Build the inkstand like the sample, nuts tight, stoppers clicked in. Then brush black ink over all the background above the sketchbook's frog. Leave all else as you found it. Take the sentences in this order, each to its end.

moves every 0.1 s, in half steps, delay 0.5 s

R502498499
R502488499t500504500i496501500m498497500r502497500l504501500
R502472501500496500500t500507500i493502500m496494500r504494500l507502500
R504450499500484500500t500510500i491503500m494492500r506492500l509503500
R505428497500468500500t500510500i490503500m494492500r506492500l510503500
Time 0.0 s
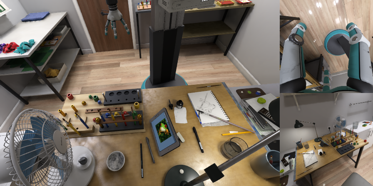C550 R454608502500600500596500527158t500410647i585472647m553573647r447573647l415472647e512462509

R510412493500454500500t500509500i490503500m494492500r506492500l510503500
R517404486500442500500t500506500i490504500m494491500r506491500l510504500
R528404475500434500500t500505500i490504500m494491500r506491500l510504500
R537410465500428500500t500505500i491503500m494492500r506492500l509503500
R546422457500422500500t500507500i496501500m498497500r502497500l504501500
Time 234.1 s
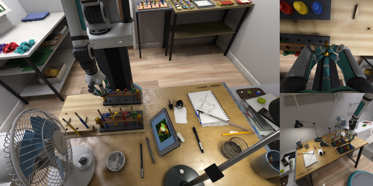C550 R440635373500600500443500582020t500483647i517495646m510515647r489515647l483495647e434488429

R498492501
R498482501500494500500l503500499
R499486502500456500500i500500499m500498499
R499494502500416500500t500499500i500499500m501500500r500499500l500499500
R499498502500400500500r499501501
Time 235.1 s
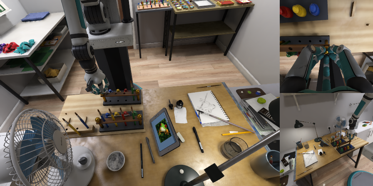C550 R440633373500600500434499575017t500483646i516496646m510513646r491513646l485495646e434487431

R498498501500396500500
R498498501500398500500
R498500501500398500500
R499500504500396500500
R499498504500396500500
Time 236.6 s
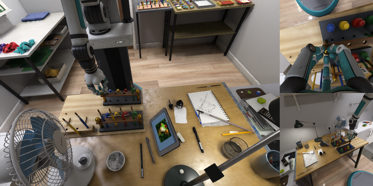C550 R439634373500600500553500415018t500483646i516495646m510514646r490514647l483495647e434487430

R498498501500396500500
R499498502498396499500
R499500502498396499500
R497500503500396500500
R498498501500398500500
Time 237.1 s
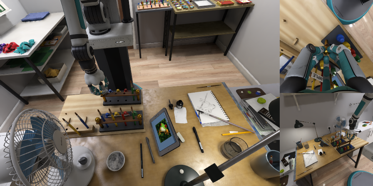C550 R439634373500600500600500498018t500483646i516495646m510514646r490514647l483495647e434487430

R499498502500398500500
R499504502500424500500
R499510502500466500500
R498510501500520500500
R498504501498570499500
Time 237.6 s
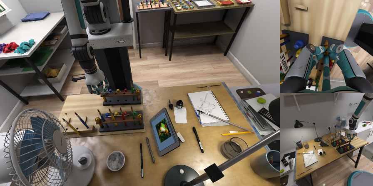C550 R439634373500600500556500583018t500483646i516495646m510514646r490514647l483495647e434487430

R498504501498598499500m500501501
R498504501500606500500i501501500l500499500
R498504501500606500500
R498504501500606500500m499501501
R498502501500606500500i501501501l501499500
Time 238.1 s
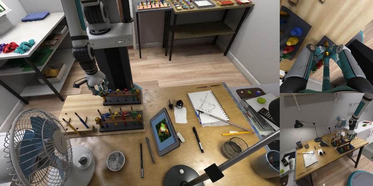C550 R439635373500600500529500596019t500483646i516494646m511513646r490514647l483495647e434488429

R498502501500606500500
R498504501500606500500m498501500
R498504501500606500500
R498502501500606500500r499499500
R498502501500606500500l500501500
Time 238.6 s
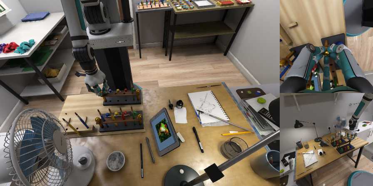C550 R439635373500600500596500529019t500483646i517494646m511514647r490515647l483495647e434488429

R498502501500606500500t500500501i499501500
R498502501500608500500i499501500
R498502501500608500500i499501499m498501499l500501499
R498502501500606500500
R499502502500606500500i498501499m498500499
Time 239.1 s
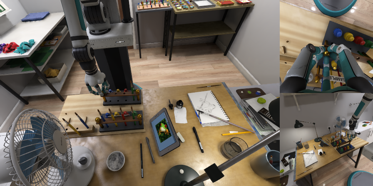C550 R439635373500600500576500435019t500482646i518495647m511514647r490514647l483494647e434488429

R499502502500606500500i498501499
R498502501500606500500r500499500
R498502501500606500500t500501499l501500500
R498502501500606500500m499499500
R498502501500606500500m499498500
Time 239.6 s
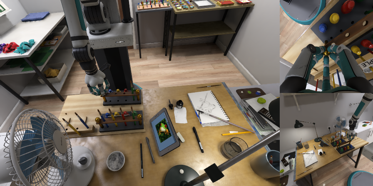C550 R439636373500600500487500401020t500482647i517494647m510515647r489514647l483495646e434488429

R498502501500606500500l502501500
R498502501500606500500
R498502501500606500500r501499499
R498502501500606500500
R498502501499606502500
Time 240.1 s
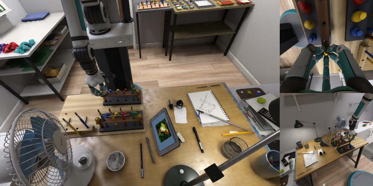C550 R440636373500600500410500457020t500482647i517494647m510515647r489514647l483494646e434488429

R498502501499606502500m500498499r501499500
R498502501498606499500
R498502501498592499500
R498502501500554500500i498502499l502500499
hold
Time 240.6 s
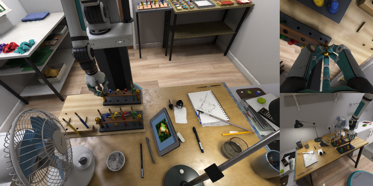C550 R440636373500600500415500552020t500482647i517494647m510515647r489514646l483495647e434488429

Rt500502499m499498499
hold
R498498501500500500500
Rl503500499
Rm499497499r501498499
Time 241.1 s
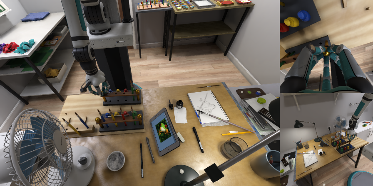C550 R440636373500600500471500596020t500482647i517494647m510515647r490515647l483495647e434488429

Rl503499499
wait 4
Rt500501500i500501499m500498499r500499499l502499499
Rt500496500i504500499m503502499r498502499l498498499
Rt500493500i507499499m504504498r496505499l495497499
Rt500493500i506498500m505505499r496505499l494497499
Rt500496500i504498501m502504500r498504500l495499500
Rt500499500m501502501r499502501
R499498502500496500500m500501501l499501501
R499498502500466500500r500500501
R499498502498424499500
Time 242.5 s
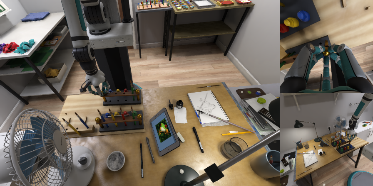C550 R439636373500600500471500596024t500479646i519495646m512515646r488516646l482493646e434488429

R499498502498400499500
R498498501500396500500
R498500501500396500500
R498500501500396500500
R499498502500396500500
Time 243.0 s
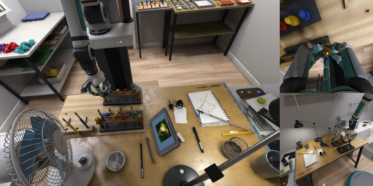C550 R440636373500600500461500592033t500475647i523493646m515519646r486520647l477492646e435488429

R499498502500394500500
R499498502500394500500
R497498503500396500500
R497498503500398500500
R498498501500400500500
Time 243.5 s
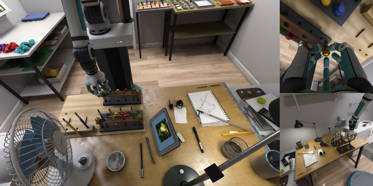C550 R439636373500600500402500518033t500475647i523493646m515519646r486520647l477493647e435488429

R499500502500400500500
R499502502500400500500
R498502501500400500500
R498500501500400500500
R498500501500400500500
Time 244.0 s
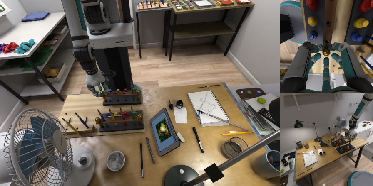C550 R440636373500600500432500427033t500475647i523493646m515519646r486520647l477493647e435488429

R497502503500400500500
R498502501500400500500
R498502501500402500500
R498502501500402500500
R499502502500400500500
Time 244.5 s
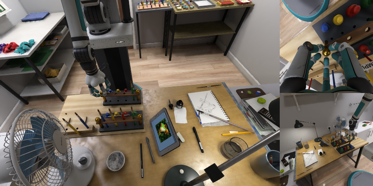C550 R440636373500600500521500402033t500475647i523493646m515519646r486520647l477493647e434488428

R499500502500400500500
R498500501500400500500
R498502501500400500500
R499502502500398500500
R499502502498406499500
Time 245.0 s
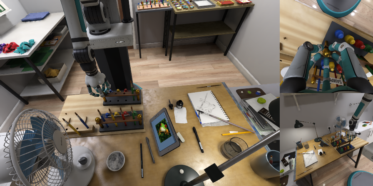C550 R439637373500600500592500461033t500475647i523493646m515519646r486520647l477493647e434489428

R498500501498444499500
hold
hold
Rr500499500
R499498502500500500500t500504500i497501500m498498500r502496500l504501500
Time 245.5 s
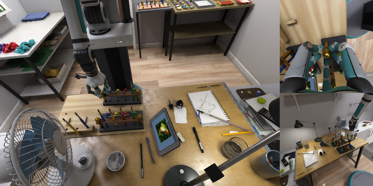C550 R439638373500600501584500554033t500475647i523493646m515519646r486520647l477493647e435489427

Rt500507500i493502500m496495500r503496500l505501500
Rt500505500i495501500m494493500r503496500l505502500
Rt500505500i495501500m497496500r504496500l505502500
Rt500505500i495501500m500500499r501499500l505502500
Rt500507496i490503495m494491494r507491494l510503495
Rt500516489i477508484m484479484r515479483l523507484
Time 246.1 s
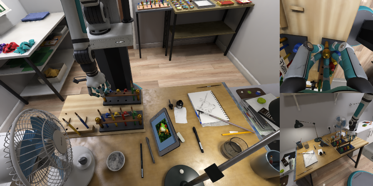C550 R439638373500600500569500573031t500476647i523493646m514519646r486519647l477493647e435489427

Rt500517489i475508482m483477483r516478482l524508483
Rt500515491i478507485m485480485r514480485l522507485
Rt500517489i475508482m484478482r516478482l524508482
Rt500518488i474509481m483477481r517477481l525509481
hold
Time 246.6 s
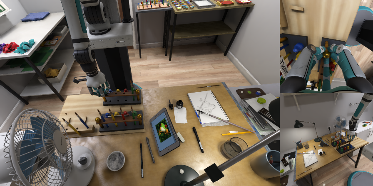C550 R439638373500600500569500573022t500483647i517495647m512516647r489516647l483495647e435489427

Rt500519488r517477480l526509481
Ri473510480m482476480r518476479l527509480
hold
R498496501l527510480
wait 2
R498496501500542500500
R498496501500584500500
R498496501500598500500t500521487i471510477m481474478r519474477l528510478
R498496501498598499500t500523484i468511473m479471473r521472473l532511474
R498496501498598499500t500526482i465512469m477469469r523469469l535512470
R498496501500598500500t500527480i464513467m476468467r524468467l536513468
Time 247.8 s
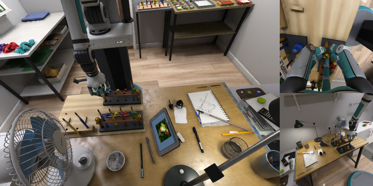C550 R439638373500600500569500573019t500484645i516495646m510514646r489514646l484495646e435489427

R498496501500598500500t500527481
R498494501500598500500
R498494501500598500500
R498496501500598500500
R498496501500598500500
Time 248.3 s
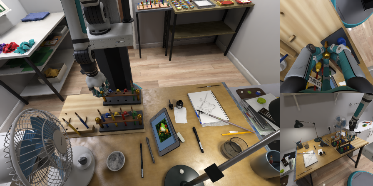C550 R439638373500600500600500493018t500484645i516495646m510514646r490514646l484495646e434489427

R498494501500596500500
R498496501500582500500
R498496501500566500500
R498494501500548500500
R498496501500534500500
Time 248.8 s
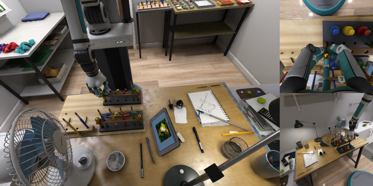C550 R439639373500600500553500415018t500484645i516495646m510514646r490514646l484495646e434489427

R498496501500526500500
R498494501500520500500
R498496501500516500500
R498496501500514500500
R498496501500514500500t500526481r523468467l534513470
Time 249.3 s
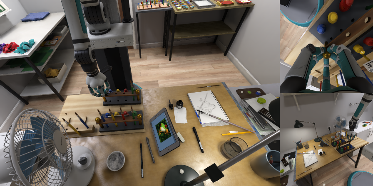C550 R440639373500600500485500401018t500484645i516495646m511514646r490514646l485495645e435489427

R498496501500514500500
R498496501500516500500
R498496501500514500500
R498496501500510500500
R496496501500506500500
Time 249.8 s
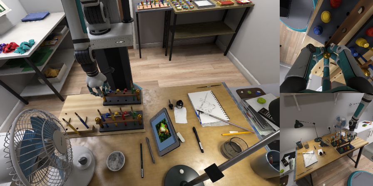C550 R440639373500600500466500406018t500484645i516495646m511514646r490514646l485495645e435489427

R496496501500506500500
hold
R498496501501504498500
R498496501501506498500
R498496501500510500500
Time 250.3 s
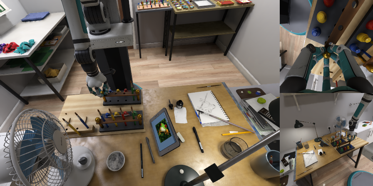C550 R440639373500600500453500412018t500484645i516495646m511514646r490514646l484495645e435489427

R498496501500512500500i464514466
R498496501500510500500
R496496501500506500500
R496494501500506500500
R498496501500506500500
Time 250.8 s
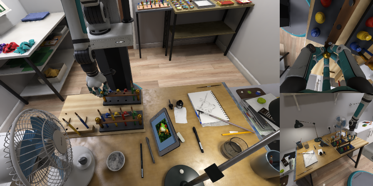C550 R440639373500600500448500414018t500484645i516495646m511514646r490514646l484495645e435489427

R498496501500504500500
R498494501500504500500
R498496501500506500500
hold
R496494501500504500500
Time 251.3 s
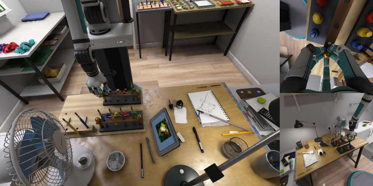C550 R440639373500600500441500419018t500484645i516495646m511514646r490514646l484495645e435489427

R496496501500506500500
R496496501500506500500
R496494501501506498500t501526481i464515466m475469467l535512470
R498496501501508498500
R498496501500514500500
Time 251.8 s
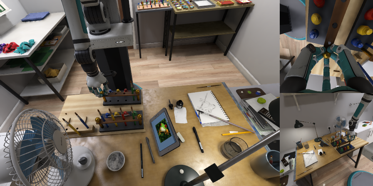C550 R440639373500600500437500422018t500484645i516495646m511514646r490515646l484495645e435489427

R498494501500516500500
R496494501500514500500
R496496501500508500500
hold
hold
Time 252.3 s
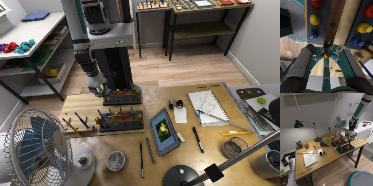C550 R440639373500600500432500427018t500484645i516495646m511514646r490514646l485495645e435489427

R498494501500508500500
R498494501500514500500
R496496501498516499500
R496496501498516499500
R496494501500516500500
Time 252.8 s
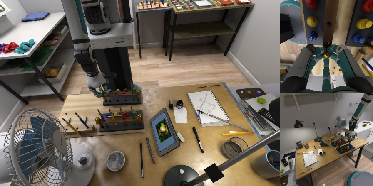C550 R440639373500600500425500434018t500484645i516495646m511514646r490514646l485495645e435489427

R496494501500516500500t501526482i464516466m474469467r522467467l534511471
R496496501500516500500
R496496501500516500500
R495494503500516500500
R495494503500516500500
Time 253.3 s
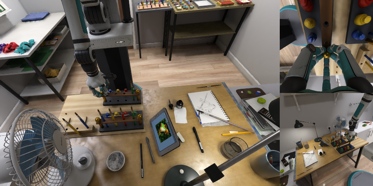C550 R440639373500600500418500443018t500484645i516495646m511514646r490514646l485495645e435489427

R495496503500516500500t501526482
R495496503500516500500t501526481
R495494503500516500500t501526481
R495494503500516500500t501526481i464516465
R495496503500518500500t501526481i464517465l534510471
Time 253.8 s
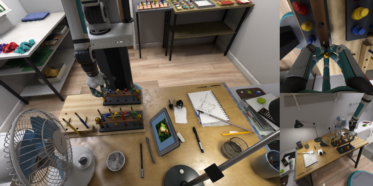C550 R440639373500600500410500456018t500484645i516495646m511514646r490514646l485495645e435489427

R495496503500516500500t501526481
R495494503500510500500t501526482l534509472
Rt501526482
Rt501526482m473470467
Rt501526482l534508472
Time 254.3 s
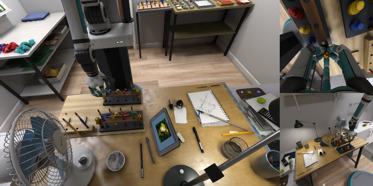C550 R440639373500600500405500469018t500484645i516494646m511514646r490514646l485496645e435489427

R495496503500502500500t501526482i464518465
R495496503500508500500t502526481
R495494503500514500500t502526482
R495494503500518500500t502526482
R495496503500518500500t502526482l534507473
R495494503500518500500t502526481l535506472
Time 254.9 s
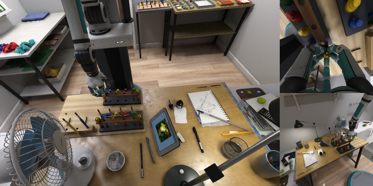C550 R440639373500600500403500476018t500484645i516494646m511513646r490514646l485496645e435489427

R496494501500518500500t502526481i464519464m471471466r521466466
R496496501500518500500t502526481i465520464l535505472
R496496501500518500500t502526482m470472467r520466467
R496494501500516500500t502526481i465521464m470473467
R496494501498516499500t502526482r519465466l535504472
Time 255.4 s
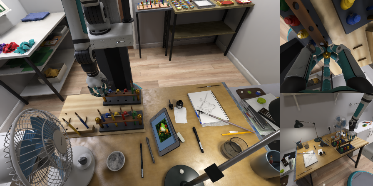C550 R440639373500600500401500489018t500484645i516494646m512513646r491515646l484496645e435489427

R496496501498518499500t502526482
R496496501500520500500t502526482i465522464
R496494501500518500500t502526482m469473467l536503472
R496494501500518500500t502526482
R495496503500520500500t502526482l536502472
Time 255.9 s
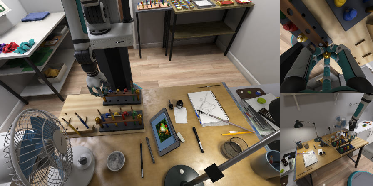C550 R440639373500600500400500503018t500484645i516493646m513513646r491515646l484496645e435489427

R495496503500518500500t502526482i465523464m469474467
R496494501500512500500t502526482
Rt502526482i465523463m468474467r518464466l536501472
Rt502525482
Rt502525482i465524463
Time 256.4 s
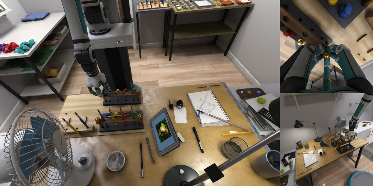C550 R440639373500600500402500518018t500484645i516493646m513513646r491515646l484496645e435489427

Rt502525482l536500472
R495496503500508500500t503525482
R495496503500514500500t503525482m467475467r518464466
R496494501500516500500t503526482
R495494503500516500500t503526482i465524463m468474466r518464466
R497496503500518500500t503526482m468473465l536500473
R497496503500518500500t503526482i466525463
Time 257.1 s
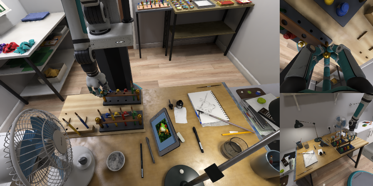C550 R440639373500600500403500524018t500484645i516493646m513513646r491515646l484496645e435489427

R495494503500516500500t503525482r517464466l536499473
R495496503500512500500t503526482
R497496503500492500500t503526482
R497494503500474500500t503526482
R497496503500480500500t503525482
